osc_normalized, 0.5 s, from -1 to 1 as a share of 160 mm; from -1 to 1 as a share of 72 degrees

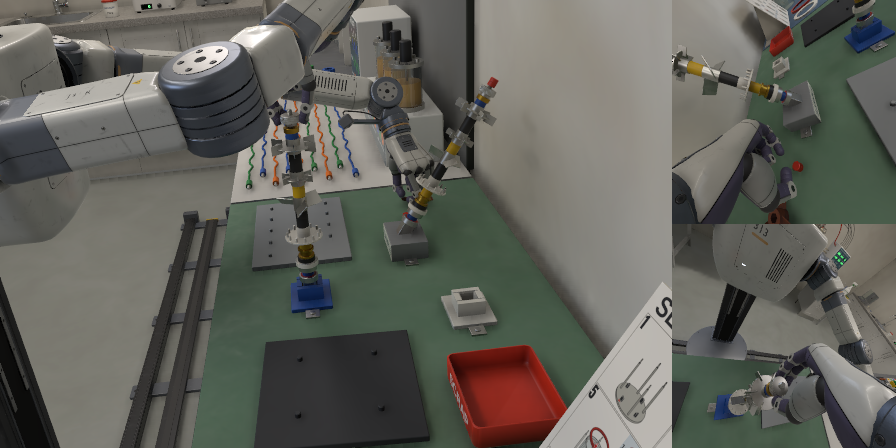R 476 19 326, 1 0 -100, -87 50 0, 21, tips 14 28 124, 24 67 126, 6 63 125, -10 40 63, -21 39 57. L 689 283 42, 0 0 -100, -34 94 0, 9, tips 17 -30 107, 18 -64 108, 7 -43 74, -10 -40 66, -21 -39 59. Camera 491 -976 612, 3 90 -43, 99 -8 -9

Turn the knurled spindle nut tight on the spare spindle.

[-0.005, -0.004, 0.000, 0.002, 0.004, -0.711, 0.88, 0.012, 0.029, -0.011, -0.002, -0.023, -0.008, -0.004, -0.023, -0.007, 0.001, 0.006, -0.021, -0.004, 0.002, -0.017, 0.000, 0.000, 0.000, 0.000, 0.000, 0.000, 0.81, 0.000, 0.000, 0.000, 0.000, 0.000, 0.000, 0.000, 0.000, 0.000, 0.000, 0.000, 0.000, 0.000, 0.000, 0.000]
